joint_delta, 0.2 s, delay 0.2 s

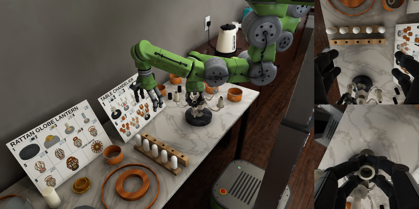R joints -57 14 31 64 122 143 144, 348 200 212, 0 -3 -100, 81 58 -2, 0, tips 19 -6 145, 18 7 145, -18 7 145, -18 -6 146. L joints 35 -9 85 40 115 153 -102, 442 450 327, 0 0 -100, 100 -5 0, 100, tips 18 58 147, 18 -58 147, -18 -58 147, -18 58 147. Torso joints 829. Base. Camera -178 1033 923, 56 -58 -58, -75 -65 -8

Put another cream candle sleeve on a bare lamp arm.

R501512443510553429553500t499504498i500492496m500492496r500509495 L500500500500500500500501t500500500i500500500m500500500r500500500 B500500500
